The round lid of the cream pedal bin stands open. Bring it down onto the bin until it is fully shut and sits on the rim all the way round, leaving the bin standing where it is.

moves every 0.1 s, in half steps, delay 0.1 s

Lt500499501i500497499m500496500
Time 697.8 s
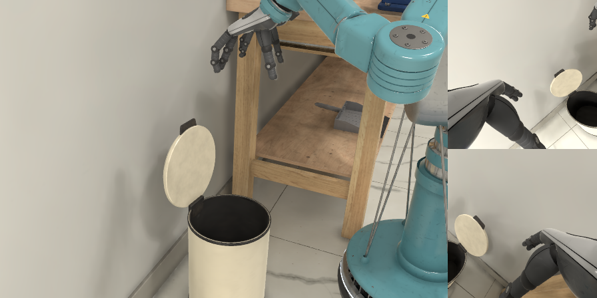C528 R530610597500600500409500541096t515488623i521606624m504606625e605564639 L514585494500600500591500459096t515512623i521394624m504394625e566555420

Lt502491501i501492496m500484495
Lt503482503i502493497m500483495
Lt504469503i503493497m500483494
Lt503469501i502493497m500484492
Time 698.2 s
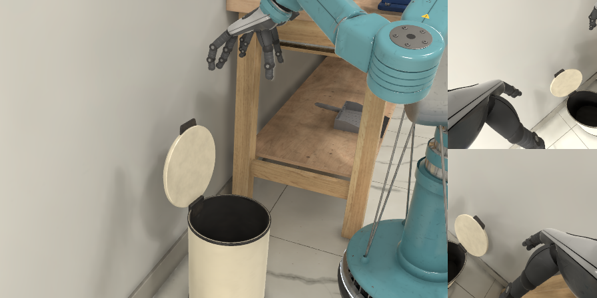C528 R530610597500600500409500541096t515488623i521606624m504606625e605564639 L514585494500600500591500459096t518496626i523389622m504377621e566555420

Lt504466496i501493497m500484491
Lt504467492i501493496m500486492
Lt504469488i501494496m500491494
Lt504471485i501493496m500493496
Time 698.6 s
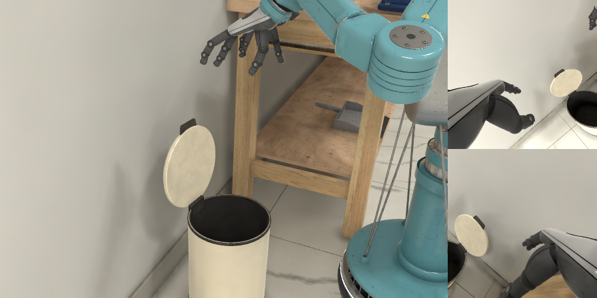C528 R530610597500600500409500541096t515488623i521606624m504606625e605564639 L514585494500600500591500459069t522455620i524383619m504359611e566555420

Lt504473481m500494496
Lt503479484i500493496
Lt502483486i500494496m500496497
Lt502485486i500494495m501496497
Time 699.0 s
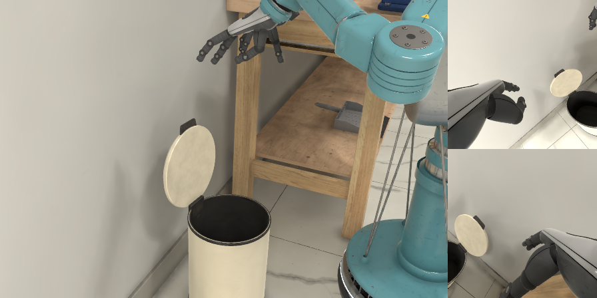C528 R530610597500600500409500541096t515488623i521606624m504606625e605564639 L514585494500600500591500459047t528427601i525376615m504353607e566555420

Lt499490487i501494496
R498494495 L491510518500504500500t496494492i501494496m500497498
R494486486 L480524546499510497500i501494495m500497497
R487478476 L468536571497514496500t497499499i501494495m500497497
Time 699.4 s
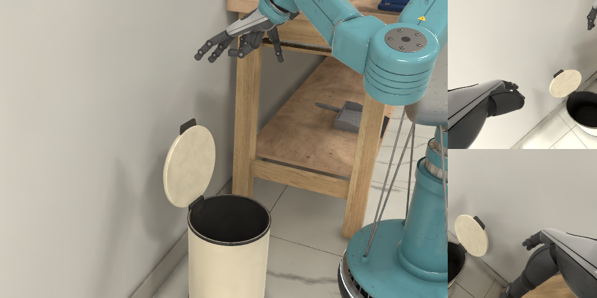C528 R529608596500600500409500541096t515488623i521606624m504606625e604563638 L512587499501600500590499456043t525417589i525370611m504349604e562559424

R485472471 L460544587497518496500t498500500i501494495
R486468469 L458546595497520496500t498501501i501493493
R485466466 L460546596496522498500t499502502
R485466466 L460546596496522498500t499502502i500495494
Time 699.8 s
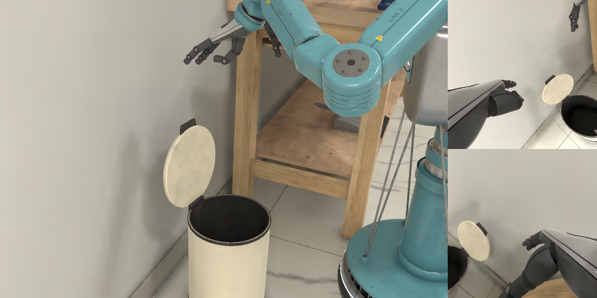C528 R526601589500600500409500541096t515488623i521606624m504606625e599561633 L503597518504600496582494443047t523418590i526364605m504347602e551571445

R485466466 L459548593497522496500t500503503
R484466465 L457548593497522496500t499503504
R484466465 L457548593499524497500t499504505i501495494
R485466466 L459548593499524497500t499505505i501495494
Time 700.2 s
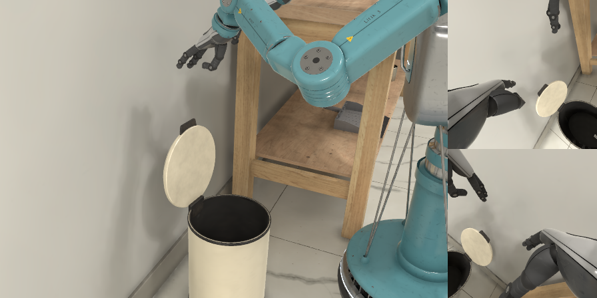C528 R523595583500600500409500541096t515488623i521606624m504606625e594559629 L495606536506600493573490432052t522421594i526362603m504347602e546574460

R486468469e476476475 L460548592497524496500t499505506
R488474470 L464544583497522496500t498504505i500495494
R488476474 L468538571499520497500t499503504i500495494
R493482483 L479526548500514500500t499502503
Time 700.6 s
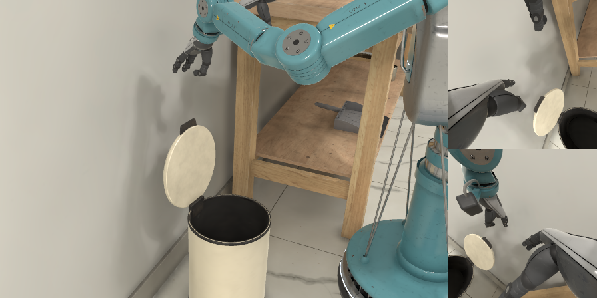C528 R520589576500600500409500541096t515488623i521606624m504606625e589554623 L487615555508599489559486420058t520426600i526359600m504347602e541572482

L490512520t500501503i501495494
Lt499501502
Lt500500502
Lt500500502i500500499
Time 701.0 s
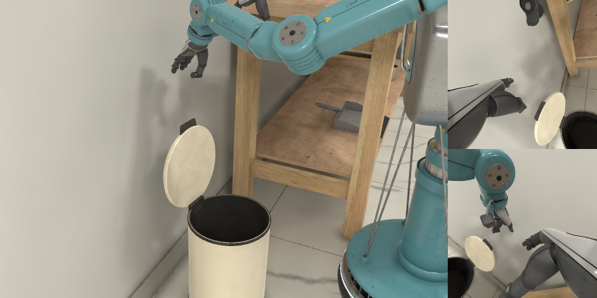C528 R520587575500600500409500541096t515488623i521606624m504606625e588553621 L485617559508599488555486418062t520428603i527354595m504347602e540570490

Lt500500502
L500502500t500500502i500502502
R500498500 L500506500t500501502
Re495504502 L500514500t500501502i500501502e500518504
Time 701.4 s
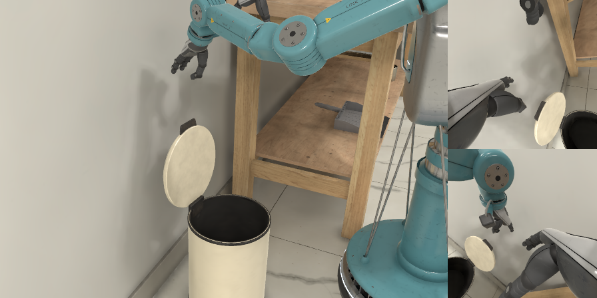C528 R520587575500600500409500541096t515488623i521606624m504606625e588553621 L485617559508599488556486418062t520428606i527356595m504347602e540570490

Re489512504 L500520500t499501502e500532504
R500500500e487516505 L499528502499500497500e498540504
R498496499e482518505 L497530501e495544502
Re480520504 L500534500t500500501e496550498
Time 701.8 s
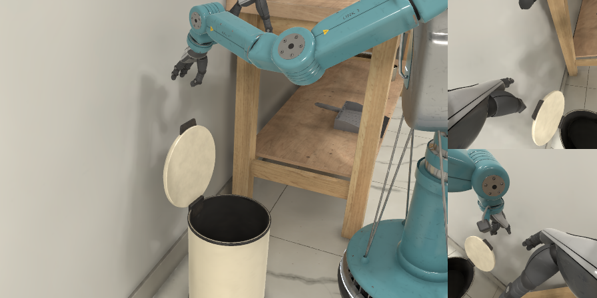C528 R520587575500600500409500541096t515488623i521606624m504606625e586555622 L485623559509599488555485418062t519429608i527356597m504347602e540576491

Re480522504 L500538500e495554497
Re479524503 L500540500t500499500e495556497
Re479526503 L500540500e495558497
Re479524503 L500540500e493556497
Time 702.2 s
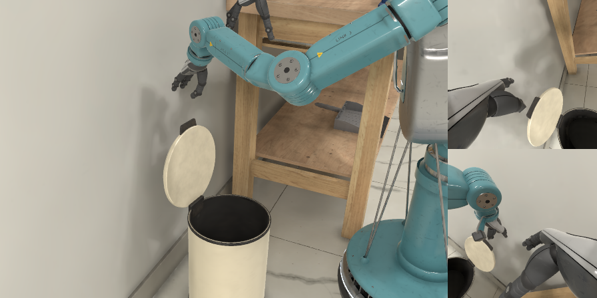C528 R520587574500600500409500541096t515488623i521606624m504606625e581562623 L485632559509599488555485418062t519428608i527356597m504347602e539591490

Re479522503 L500538500t501500499e493552497
R500500500e479520501 L500534500t501500499e495548497
Re482518500 L500530500e496544500
Re485516499 L500524500t500499499e497536501
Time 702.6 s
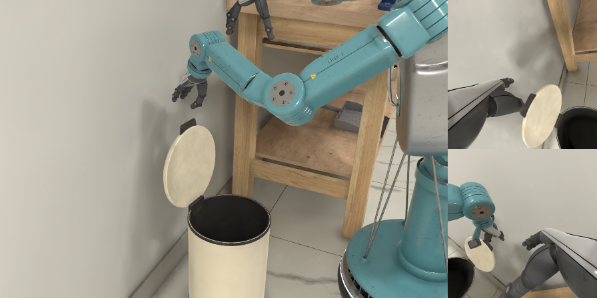C528 R520587575500600500409500541096t515488623i521606624m504606625e576566623 L485640559509599488555485418061t520428607i527356597m504347602e538601490

R500502500e489512499 L500518500e498528499
Re493508501 L500510500t499499499e500520500
L500504500499500502500
Lt499500500
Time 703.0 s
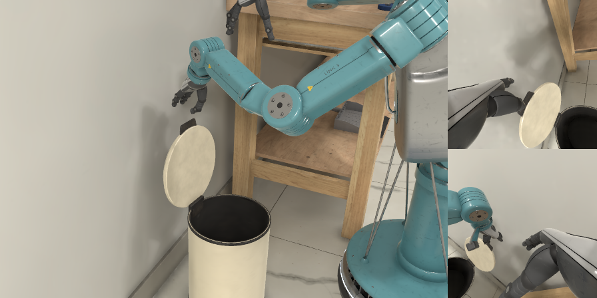C528 R520587575500600500409500541096t515488623i521606624m504606625e575568623 L485642559508599488556486418060t519427606i527356597m504347602e537606490

L500500500500500500500
L500502500
L500502500
L500504500t500501501
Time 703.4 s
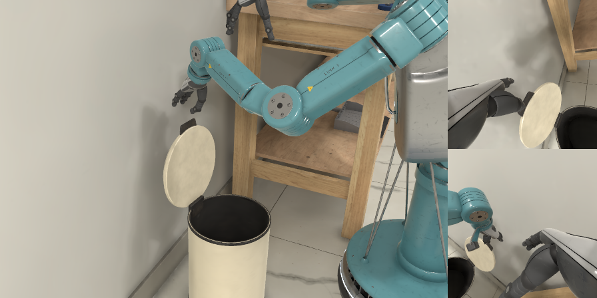C528 R520587575500600500409500541096t515488623i521606624m504606625e575568623 L485642559508599488556486418060t519427606i527356597m504347602e537606490

L503526499
L506556496
L512570493502502501500
L520570487
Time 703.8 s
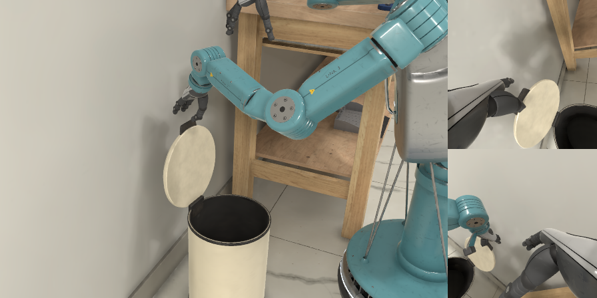C528 R520587575500600500409500541096t515488623i521606624m504606625e575568623 L487652559508599488555486418061t519428607i527356597m504347602e540609489

L535554479505498503500
L552536470508496506500
L566530461513494511500i500500499
L576536454515494510500i500499497
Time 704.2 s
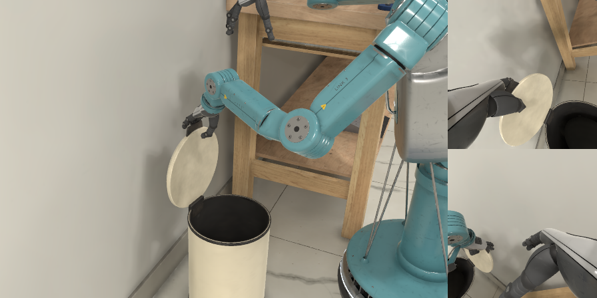C528 R520587575500600500409500541096t515488623i521606624m504606625e575568623 L495660554504600494557493418062t519428607i527355596m504347602e547615482

L578544453517492511500i500498497
L578546453520490514500i500500499
L580554454521490517500i500502503
L577562455521492517500i499506507
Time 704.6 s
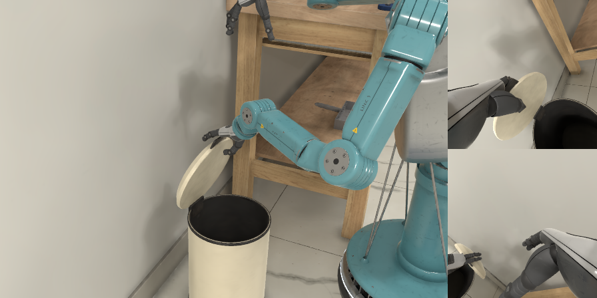C528 R520587575500600500409500541096t515488623i521606624m504606625e575568623 L511669545494600508562510422062t519428607i527355594m504347602e565623464

L575570456521492517500
L569578458518490518500t500499499i499504506
L562584464518490518500i500499500
R500500500 L555590469516492517500i500498498
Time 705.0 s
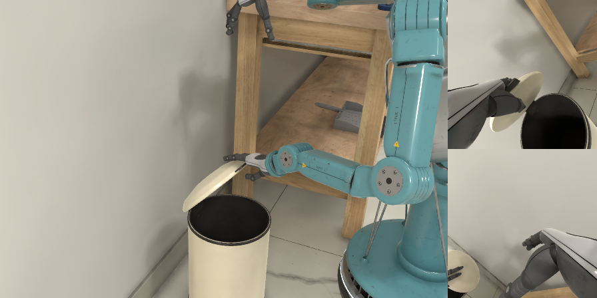C528 R520587575500600500409500541096t515488623i521606624m504606625e575568623 L526684536481596522565529430060t519428607i526359600m504347602e590625453

L548594474514494516500i501498497
L540594477512494512500i501496494
L530588484509496509500t500502501i501495494
L521580488506496505500t499506504
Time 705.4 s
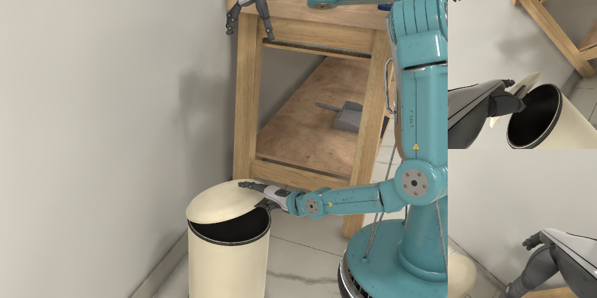C528 R520587575500600500409500541096t515488623i521606624m504606625e575568623 L535704531470590530564543436060t519427607i527358600m504347602e603627459

L518568491503498504500t499508506i500496495
L515554492t499508505i500499498
L513542491t499508505
L512534493500500500500t499509505i500502502
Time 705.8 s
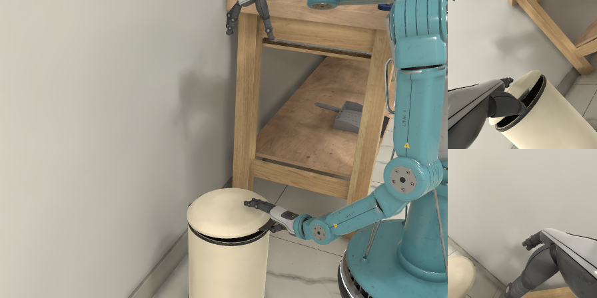C528 R520587575500600500409500541096t515488623i521606624m504606625e575568623 L539719529467589532564546438072t518437613i527355595m504347602e600630469

L516528490t498509505i500502502
L519522489502498501500
L527514482t501493496
L533504478t503486492
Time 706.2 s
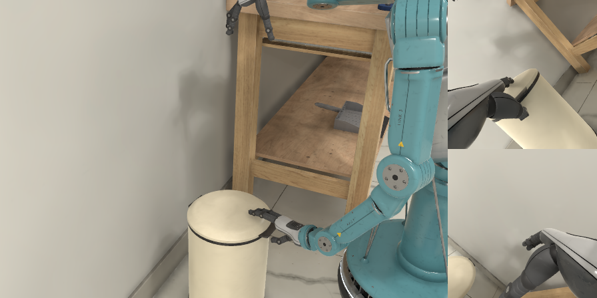C528 R520587575500600500409500541096t515488623i521606624m504606625e575568623 L543724526466588533564547439078t516444617i527357597m504347601e599631472

L526500484500500500500t504484490
Lt503487491
Lt501492493
Lt499495495
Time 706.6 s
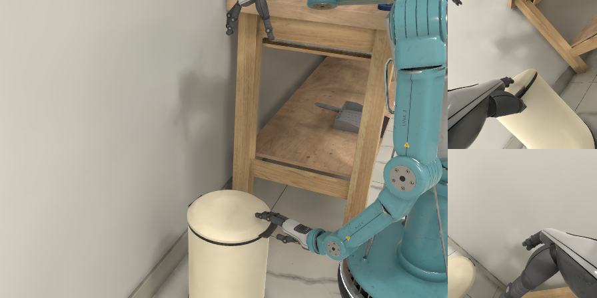C528 R520587575500600500409500541096t515488623i521606624m504606625e575568623 L547724524466588533564547439062t520428607i527357597m504347602e602630470

L501498498t498507504i499510510m500515514
L510474494t498545519i495551528m499562524
L522442486t498565520i495548526m499553521
L526420484t501563514i496532516m500543511
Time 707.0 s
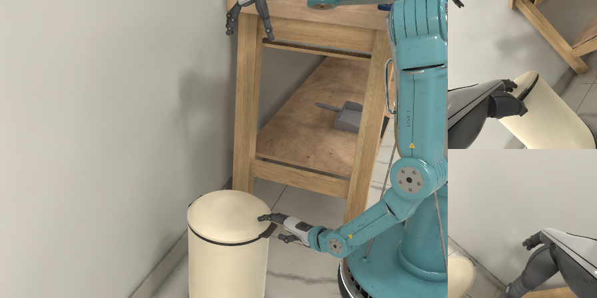C528 R520587575500600500409500541096t515488623i521606624m504606625e575568623 L548719523466588533564548439052t518446617i524383617m504376621e604629468

L517406488t497544504i498504504m500511501
L512396493t500531498i499494501m500494500
L509394495t496519497m500491500
L504428497t498511497i500497499
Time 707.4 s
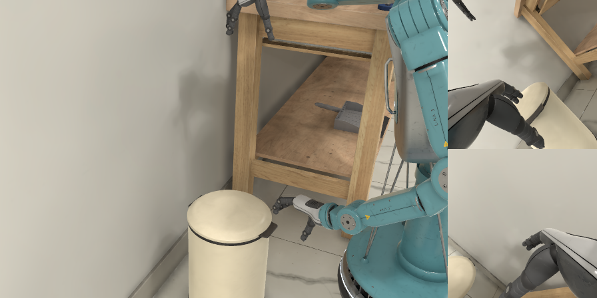C528 R520587575500600500409500541096t515488623i521606624m504606625e575568623 L552699521467589532564547439092t517505625i521397625m504399626e618621454

L500472500
hold
Lm500499500
hold
